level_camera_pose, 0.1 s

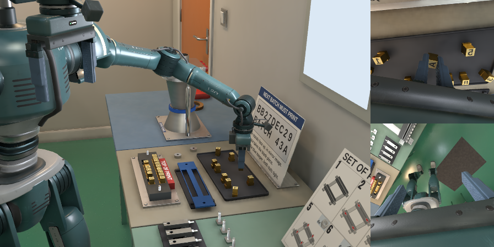R -202 229 736, 0 100 0, -46 0 -89, 110. L 194 700 1359, 0 100 0, -8 0 -100, 15. Base. Camera 749, 0 38 93, 100 0 0
R450557434500600500454500411110 L548675590500600500492500400015 B500500500

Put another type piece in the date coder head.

L547667589500600500489500401000
